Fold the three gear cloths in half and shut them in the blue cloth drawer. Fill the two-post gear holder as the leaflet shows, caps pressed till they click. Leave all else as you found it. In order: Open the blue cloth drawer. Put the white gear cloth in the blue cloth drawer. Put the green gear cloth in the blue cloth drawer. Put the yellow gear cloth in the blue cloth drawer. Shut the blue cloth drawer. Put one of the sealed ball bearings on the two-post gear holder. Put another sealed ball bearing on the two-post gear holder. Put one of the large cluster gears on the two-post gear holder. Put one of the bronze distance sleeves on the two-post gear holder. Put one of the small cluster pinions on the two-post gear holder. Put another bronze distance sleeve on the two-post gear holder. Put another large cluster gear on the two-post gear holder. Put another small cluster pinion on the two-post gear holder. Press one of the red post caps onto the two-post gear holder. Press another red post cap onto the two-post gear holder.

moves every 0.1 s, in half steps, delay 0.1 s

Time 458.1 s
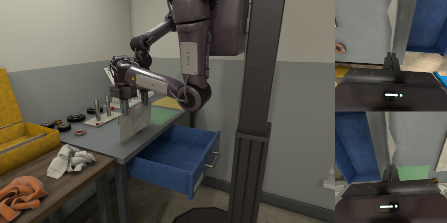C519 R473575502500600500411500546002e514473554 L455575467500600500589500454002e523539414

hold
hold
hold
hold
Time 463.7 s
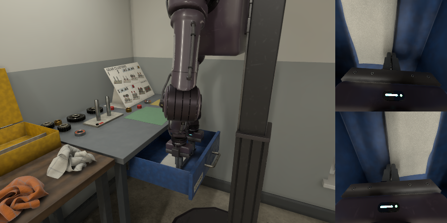C519 R532638492500600500411500546002e541517549 L514638456500600500589500454002e511536380

hold
R502500499501500502516 L502500499500500500516
hold
hold
hold
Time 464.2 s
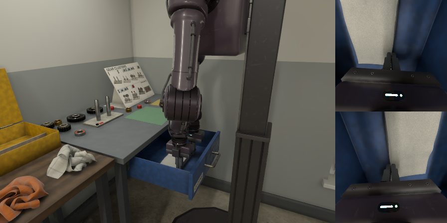C519 R532638492500600501411499546009e541517549 L514638456500600500589500454002e511536380

hold
hold
hold
hold
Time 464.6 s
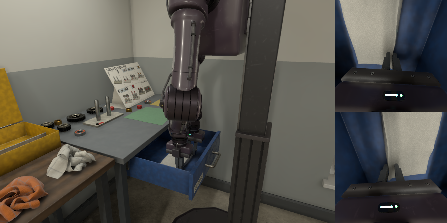C519 R532638492500600501411499546018e541517549 L514638456500600500589500454014e511536380

hold
hold
R506492498 L506494498
R511486495 L512486493
R516480491499500498500 L518480490
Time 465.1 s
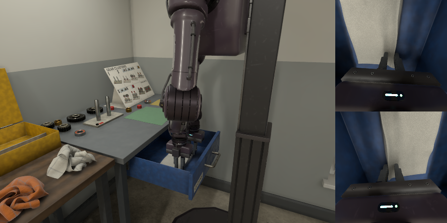C519 R533638491500600501411499546018e541517550 L514638456500600500589500454018e511536379

R519474489 L521474489
R517464493 L518464490
R511458495 L510458493
R505456496 L506456498
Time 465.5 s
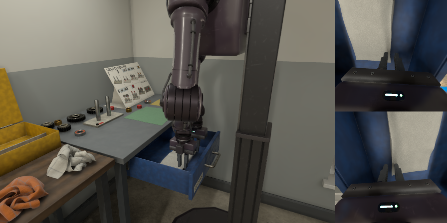C519 R536632490500600500411500546018e543516552 L518632454500600500589500454018e511534375

R502454499e500480520 L502454499500502500500
R498454501 L498452501
R496454502 L496454502
R496454502500500500500 L496454500
